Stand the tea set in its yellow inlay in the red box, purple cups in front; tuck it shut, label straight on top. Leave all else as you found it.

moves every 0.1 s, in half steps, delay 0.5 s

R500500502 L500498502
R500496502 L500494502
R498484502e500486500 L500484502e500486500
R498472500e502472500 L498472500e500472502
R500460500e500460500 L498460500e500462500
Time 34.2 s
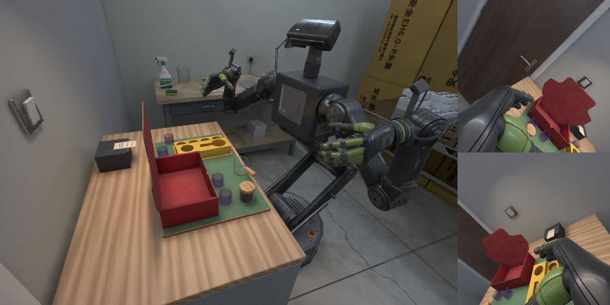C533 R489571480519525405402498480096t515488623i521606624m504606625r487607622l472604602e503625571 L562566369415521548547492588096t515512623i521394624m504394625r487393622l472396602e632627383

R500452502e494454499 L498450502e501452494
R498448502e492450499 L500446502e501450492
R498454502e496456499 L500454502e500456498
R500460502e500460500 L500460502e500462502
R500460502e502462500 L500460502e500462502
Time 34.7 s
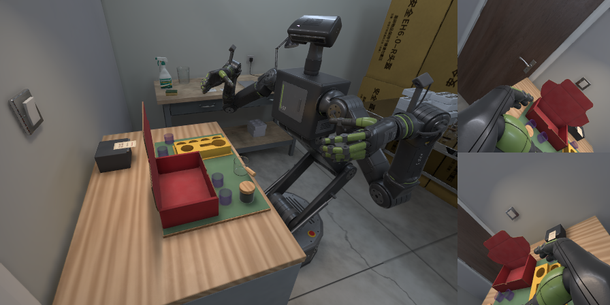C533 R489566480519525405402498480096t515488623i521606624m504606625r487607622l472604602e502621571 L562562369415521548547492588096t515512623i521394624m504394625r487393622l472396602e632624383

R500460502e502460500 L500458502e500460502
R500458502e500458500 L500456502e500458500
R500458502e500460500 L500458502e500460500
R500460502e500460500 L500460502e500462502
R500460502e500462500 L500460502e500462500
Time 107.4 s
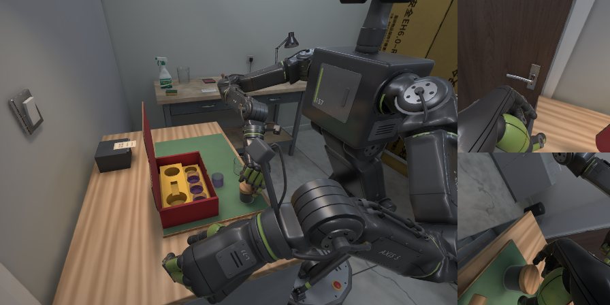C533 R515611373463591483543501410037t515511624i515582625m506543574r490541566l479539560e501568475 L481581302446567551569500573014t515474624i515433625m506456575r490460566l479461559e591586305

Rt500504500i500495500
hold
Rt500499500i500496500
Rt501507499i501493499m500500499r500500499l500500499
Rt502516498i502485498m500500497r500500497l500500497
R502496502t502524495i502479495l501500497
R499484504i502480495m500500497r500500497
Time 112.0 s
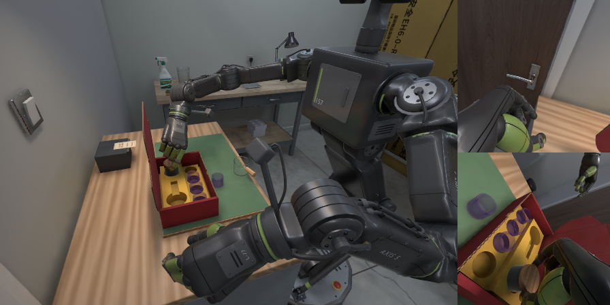C533 R454605392460591487530500405026t515519624i515574625m506545563r490543556l478541551e500560486 L481581302446567551569500573014t515474624i515433625m506456575r490460566l479461559e591586305

hold
hold
hold
Rt500512498i501488498
Rt499500500i500499500
Rt500498500i500502500
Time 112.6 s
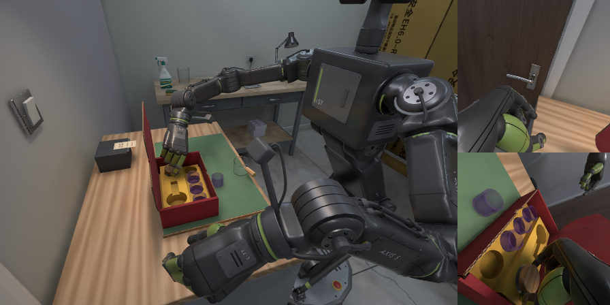C533 R454609392461591488530500405027t514518624i515574625m506545563r490543556l478541551e501563485 L481581302446567551569500573014t515474624i515433625m506456575r490460566l479461559e591586305

Rt500496500i500504500
Rt501495500i500506500m500499503r500499502l500499501
Rm500499506r500497503l500499504
Rm500500506r500498506l500499503
R502498502t500499500m500500506r500499504l501499505
R502494502t500501500m500500506l501499504
R502486502t500501500r500500502l501499504
R510474503502496498500r500500502l500500502
R521466507505490495500r500500502
R537466507505484491500r500500502l500500501
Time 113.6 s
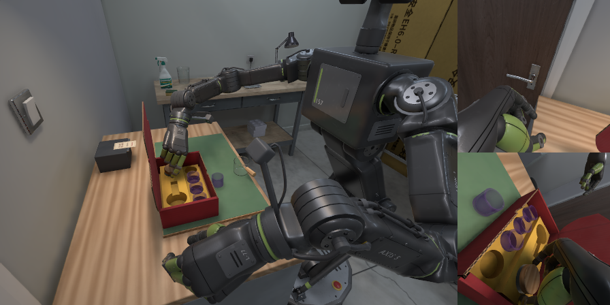C533 R454609392461591488530500405035t515512624i515581625m506544568r490540560l478540554e501563485 L481581302446567551569500573014t515474624i515433625m506456575r490460566l479461559e591586305

R553474508508476487500r500500502
R566484507512472484500
R570490504512470484500
R571494500512470484500e497494481
R571496500513470482500e495492475
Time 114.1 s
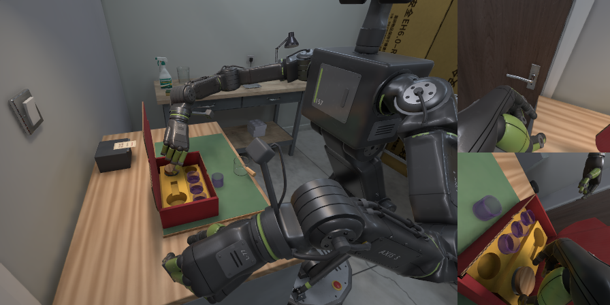C533 R456605393463592488534501406035t515513624i515581625m506544574r490540564l478539559e500561485 L481581302446567551569500572014t515474624i515433625m506456575r490460566l479461559e591586305

R569500496513470482500e496496469
R568504489513470482500
R559510486512472484500
R541516480510474485500
R523518481508478487500
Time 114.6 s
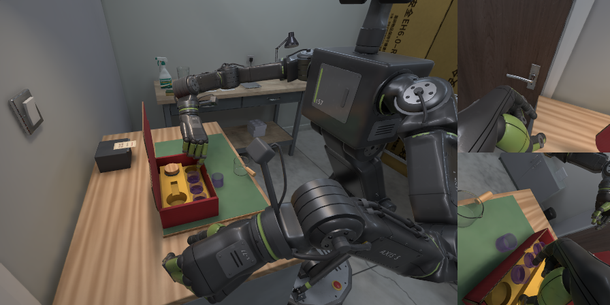C533 R474601394479597490557504418035t515513624i515581625m506544574r490540566l479539560e500559484 L481581302446567551569500573014t515474624i515433625m506456575r490460566l479461559e591586305

R508514487505486491500
R501508496503494496500
R500502502
R499498504500500500500
R500498502
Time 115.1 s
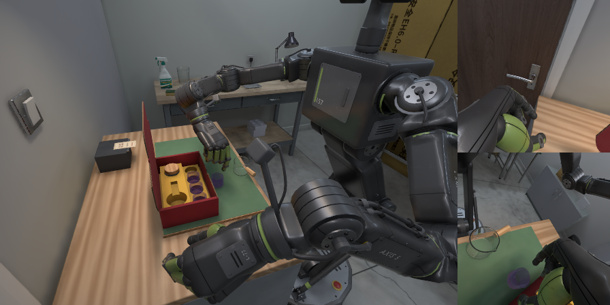C533 R491604390496600498578502437035t515513624i515581625m506544574r490540566l479539560e499559473 L481581302446567551569500573014t515474624i515433625m506456575r490460566l479461559e591586305

hold
hold
hold
hold
R499498504
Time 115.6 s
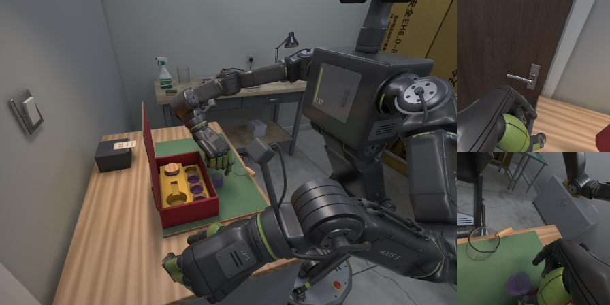C533 R492606389501600501582500443035t515513624i515581625m506544574r490540566l479539560e499560467 L481581302446567551569500573014t515474624i515433625m506456575r490460566l479461559e591586305

hold
hold
hold
R502508502t500503500i500496500
R504518503t501511499i501489499m500500498r500501498l500500498
R504528503t500505500i500495500m499500500r500501500l501500500
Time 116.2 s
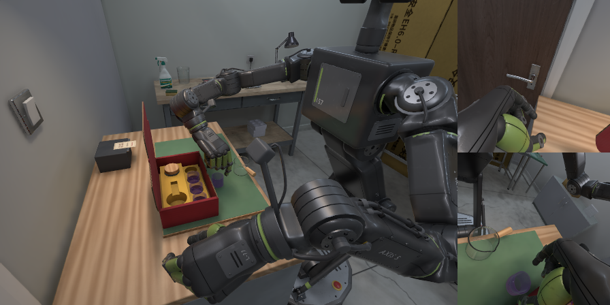C533 R491606388501600501582500443035t515513624i515581625m506544574r490540566l479539560e499560466 L481581302446567551569500573014t515474624i515433625m506456575r490460566l479461559e591586305

R502534502t500498500i500503500m500500501r500500501
R501528504l500500501
R501518504
R502508502
hold
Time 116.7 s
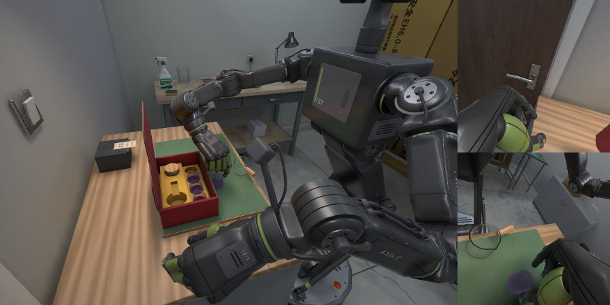C533 R491609388501600501582500443025t516519624i515574625m506544573r490540565l478539559e500561466 L481581302446567551569500573014t515474624i515433625m506456575r490460566l479461559e591586305

hold
hold
Rt500506500i500495500
hold
Ri500495500
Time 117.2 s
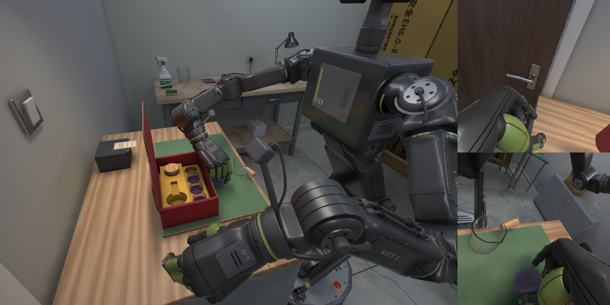C533 R491615389501600501582500443032t515515624i515579625m506544574r490540566l478539560e501565466 L481581302446567551569500573014t515474624i515433625m506456575r490460566l479461559e591586305

Rt500504500i500496500
Ri500496500
Rt500504500i500496500
hold
Rt500510498i501490498m500500497r500500497l501500498
Rt501516496i502484496
Rt501516496i502484496m500500497r500500497l501500497
R502492502500502500500t501517496i502483496m500500497r500500497
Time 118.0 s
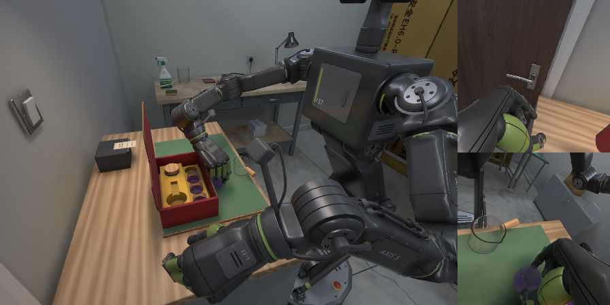C533 R491615388501600501582500443023t516521624i515573625m506544574r490540566l478539560e501565466 L481581302446567551569500573014t515474624i515433625m506456575r490460566l479461559e591586305

R501482504500508500500m500500497r500500497l501500497
R501468504500518500500m500500497r500500497e494482517
R501452504500530500500i502483496m500500497r500500497l500500498
R499440504500536500500m500500497l500500498
R497434504498538500500m500500497r500501497l500500498
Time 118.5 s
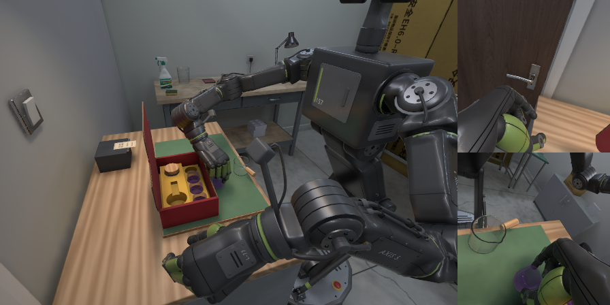C533 R491615388501600501582500443020t515523624i515572625m506544571r490540563l479539557e501565466 L481581302446567551569500573014t515474624i515433625m506456575r490460566l479461559e591586305

R495434505498538500500
R493436507500538500500t502517496m500501498l500501499
R489440509500538500500e496464526
R480444513500538500500m500501498r499501499l500501499e498462528
R469456520500538500500
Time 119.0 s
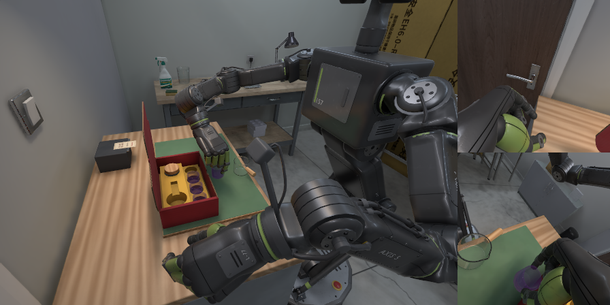C533 R491603389501600501566500425020t515523624i515571625m507544566r490540559l479539553e499560472 L481581302446567551569500572014t515474624i515433625m506456575r490460566l479461559e591586305

R460476525500538500500
R454496526500538500500r500502499l500501499
R454516526500538500500
R456532526500538500500
R462540523500538502500
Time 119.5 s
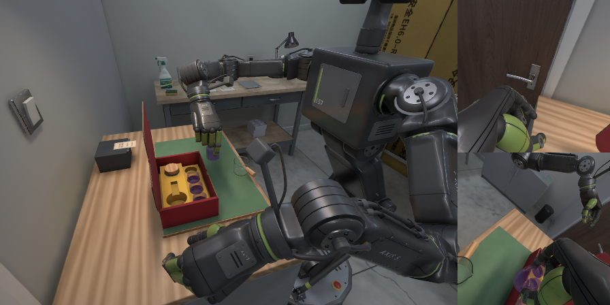C533 R487587391501600501535500406021t515523624i515571625m507545563r490541557l479540552e498551481 L481581302446567551569500572014t515474624i515433625m506456575r490460566l479461559e591586305

R467546520500538502500
R471550518500536500500
R480550515500534500500e504508513
R489544509500530502500e503510506
R493534505500524502500e502514500
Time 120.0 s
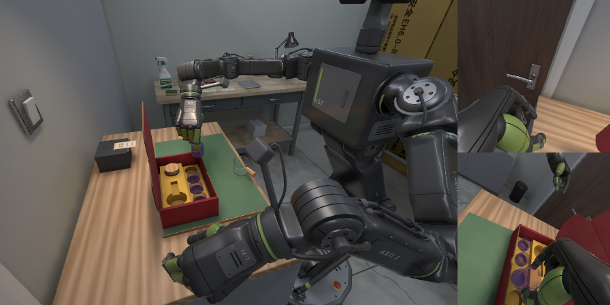C533 R475590396502600501502501400021t515523624i515571625m507545562r490543556l478541551e499550489 L481581302446567551569500573014t515474624i515433625m506456575r490460566l479461559e591586305

R497520504500514500500e502510500
R502508502500506500500e500500500
R502502502
R502498502500502502500
hold
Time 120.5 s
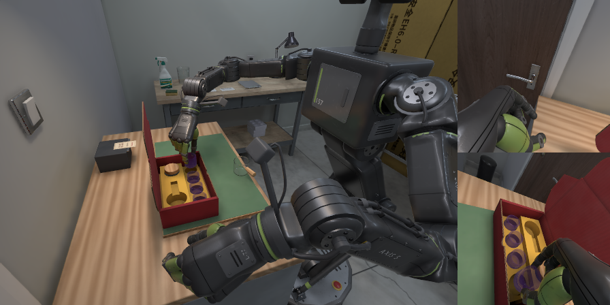C533 R468604400501600501467501406021t515523624i515571625m507545562r490543556l478541551e501554494 L481581302446567551569500573014t515474624i515433625m506456575r490460566l479461559e591586305

hold
hold
R502500502
R501506504
R501510504
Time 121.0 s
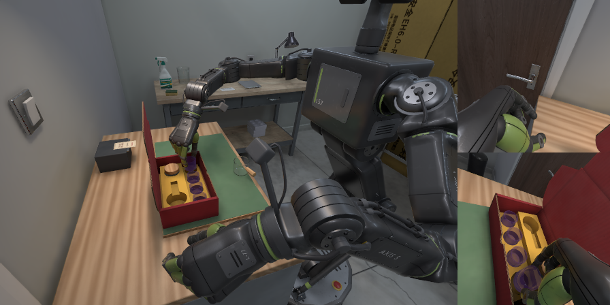C533 R468607400501600500462501408021t515523624i515571625m507545562r490543556l478541551e501555494 L481581302446567551569500573014t515474624i515433625m506456575r490460566l479461559e591586305

R500514502
R502518502
R502520502
R502518502
R502512502
hold
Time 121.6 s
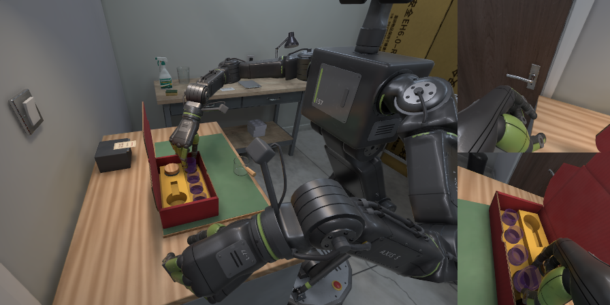C533 R468608400501600500462501408021t515523624i515571625m507545562r490543556l478541551e501555494 L481581302446567551569500573014t515474624i515433625m506456575r490460566l479461559e591586305

R502500502
hold
hold
Rt501509498i501491498
Rt501500500i500499500
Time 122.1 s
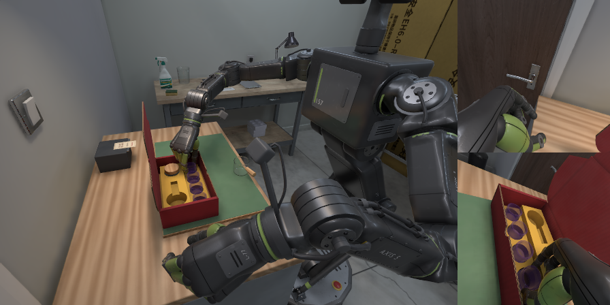C533 R468613400501600500462501408021t515523624i515571625m507545562r490543556l478541551e501558494 L481581302446567551569500573014t515474624i515433625m506456575r490460566l479461559e591586305

Rt500498500i500502500
Rt500497500i500504500
hold
Rt500498500
R502498502t500498500i501500500
Ri500500501
R502492502t500498500i499500500
R502484502i499500500
R502470502500506500500t499498500
R504458503504514501500
R508454501506522503500m500499502r500499501l500499501
R516458500509530505500m500499506r500499502
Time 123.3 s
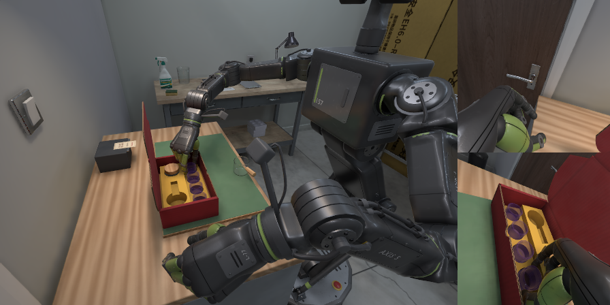C533 R468614400501600501462501408026t516519624i516575625m507545562r490543556l478541551e501558494 L481581302446567551569500573014t515474624i515433625m506456575r490460566l479461559e591586305

R526464504511534506500i500501500m500498507r500498506l500499504
R534472505510536503500m500499507r500499504
R538480505510536503500m500500506r500497504l501499506
R540484506511536506500r500498503
R542488506512538504500r500499503l501499504e491480460
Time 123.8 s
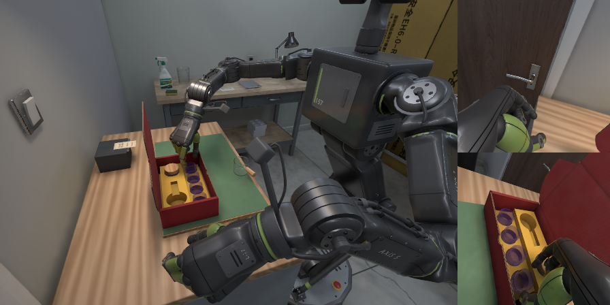C533 R468606400500600503453503412028t515517624i515575625m507545563r490543556l478541551e501554493 L481581302446567551569500572014t515474624i515433625m506456575r490460566l479461559e591586305

R544492504512538504500
R546494504512536504500r500500502
R546496506512536504500r500501502
R544498506509538505500
R544500506509536505500e498492445
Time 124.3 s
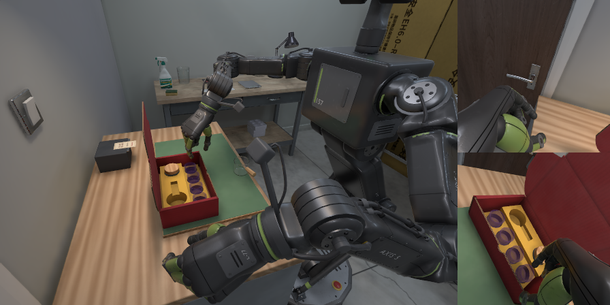C533 R477599402498599514426508433027t515517624i515576625m507543573r490539562l478539557e499548489 L481581302446567551569500573014t515474624i515433625m506456575r490460566l479461559e591586305

R544500506512536504500e500472443 Le498498500
R544500506512536504500e502458440
R542502506512536504500e507454438
R542502506512538504500e511456437
R541504508510538503500e512466443
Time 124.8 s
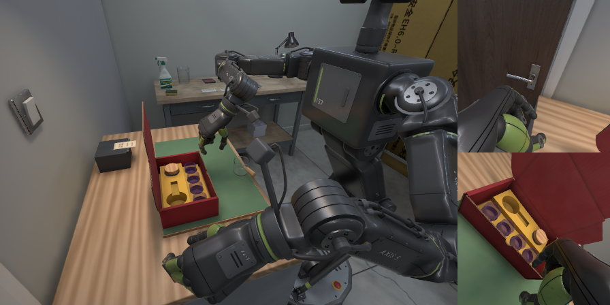C533 R488598403500597524407509464028t515517624i515576625m507543574r490540566l479539559e498546477 L481581302446567551569500573014t515474624i515433625m506456575r490460566l479461559e591586305

R541506508510536503500e516466442
R539508508512536504500e518470442
R535512507512536504500e518482446
R528514504508530503500e516488456
R518512504506520503500e512492469
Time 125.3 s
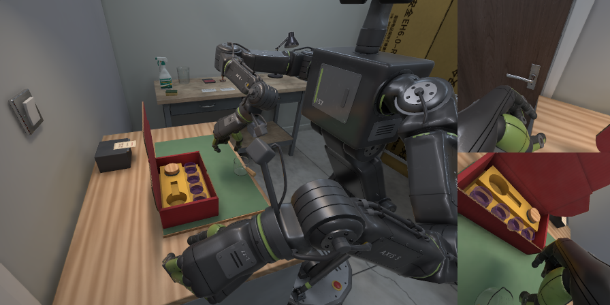C533 R499598405505594533400507495028t515517624i515576625m507543574r490540566l479539559e499536461 L481581302446567551569500573014t515474624i515433625m506456575r490460566l479461559e591586305

R510508503502512502500
hold
hold
hold
hold
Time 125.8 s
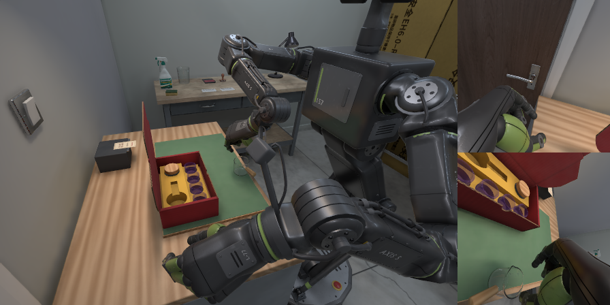C533 R510602407515591539405501532028t515517624i515576625m507543574r490540566l479539559e504529446 L481581302446567551569500573014t515474624i515433625m506456575r490460566l479461559e591586305

R502500502t500490500i500510500e503494496
R502504502e505490493
R501508504e505490493
R501512504e505494491
R502512502e503500492
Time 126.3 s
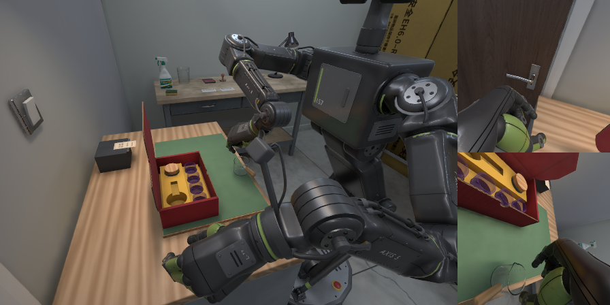C533 R511603407516591539407500537028t515517624i515576625m507543574r490540566l479539559e504529445 L481581302446567551569500572014t515474624i515433625m506456575r490460566l479461559e591586305

R502514502500500498500
R501518504
R501522504
R502520502
R502514502e496522499
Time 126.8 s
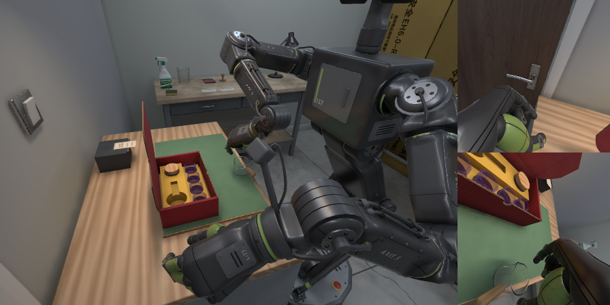C533 R511605407516591539407500537042t515507624i515586625m507543574r490540566l479539559e505527443 L481581302446567551569500573014t515474624i515433625m506456575r490460566l479461559e591586305

R502506502
hold
hold
hold
Re505488493
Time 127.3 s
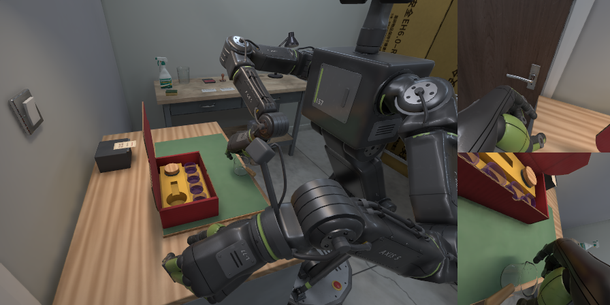C533 R511611407517590540407501537043t515507624i515586625m507543574r490540566l479539559e505530442 L481581302446567551569500573014t515474624i515433625m506456575r490460566l479461559e591586305

Re515466482
Re524450473
Re529448470
R502498502e533448468
Re523466477
hold
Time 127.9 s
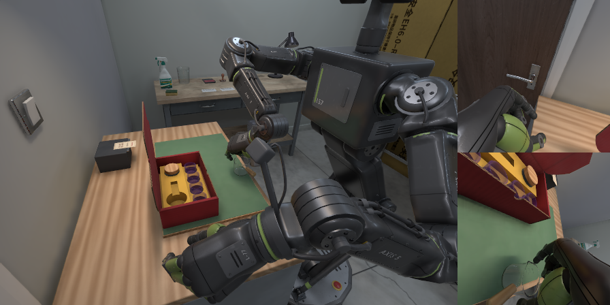C533 R511611407517590540407501537043t515507624i515586625m507543574r490540566l479539559e505531442 L481581302446567551569500573014t515474624i515433625m506456575r490460566l479461559e591586305

hold
hold
hold
Rt500505500i500497500
Rt500506500i500495500
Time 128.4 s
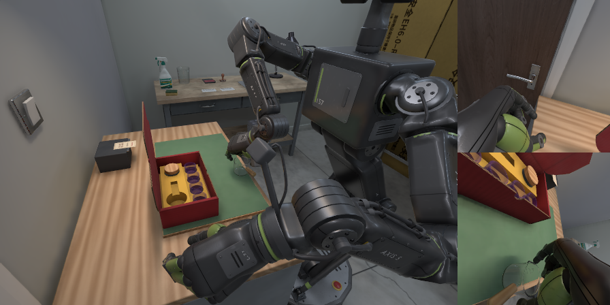C533 R511611407517590540407501537043t515507624i515586625m507543574r490540566l479539559e512518435 L481581302446567551569500573014t515474624i515433625m506456575r490460566l479461559e591586305

Rt500506500
Rt500504500i500495500
Rt500503500i500495500
Rt500503500i500495500
Rt501505500i501494500
Rt501514498i502486498m500500497r500500497l500500498
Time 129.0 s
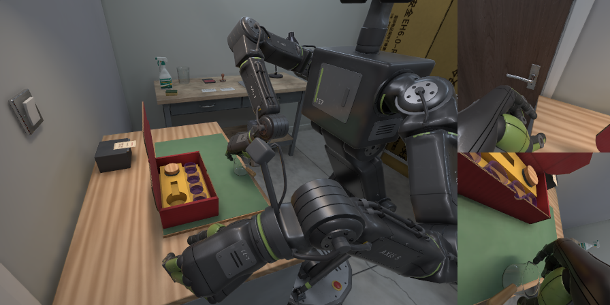C533 R511611407517590540407501537038t515511624i515583625m507543574r490540566l479539559e512518435 L481581302446567551569500572014t515474624i515433625m506456575r490460566l479461559e591586305

Rt502523496i503478496l501500497
R502494502500494500500m500500497r500500497
R502486502500488500500t501525496i502476495m500500497r500500497l501501497e497500508
R502476502500480500500m500500497r500500497e491500519
R502468502500470500500t501524495m500500497r500500497l500500498e488498525
R502462500500464502500m500500497r500500497l500500498e483500532
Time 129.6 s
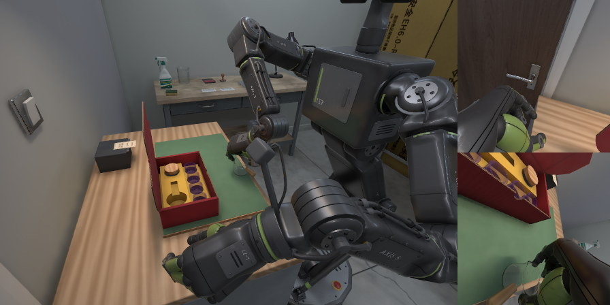C533 R511611407517590540407501537031t515515624i515578625m507544572r490540564l479539558e512518435 L481581302446567551569500573014t515474624i515433625m506456575r490460566l479461559e591586305

R502460498498462500500e481506536
R499462496500462500500m500500497r500501498l500501498e487496533
R495464495500462500500
R491466491500462500500
R490466488500462500500m500501498r499501499l500501499
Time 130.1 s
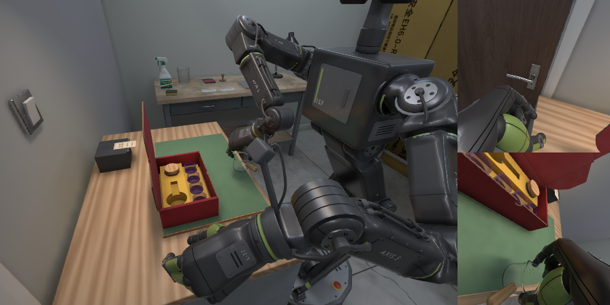C533 R511606407509590542402501519030t515516624i515578625m507544567r490540560l479539554e510517439 L481581302446567551569500572014t515474624i515433625m506456575r490460566l479461559e591586305

R486470486500464500500
R482474485498464500500
R480478483498462500500r500501499l500501499
R478482481500462500500
R477486479500462500500e499490524
